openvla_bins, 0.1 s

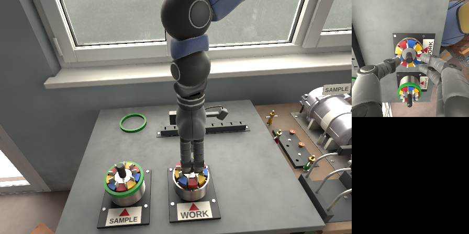R 41 108 566, 5 78 62, 0 62 -79, 46, tips 0 -35 176, 15 33 178, -15 34 178. Base. Camera 593, -4 -77 -63

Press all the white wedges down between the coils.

128 132 131 128 125 125 78 128 128 128 128 128 128 128 128 128 128 128 128
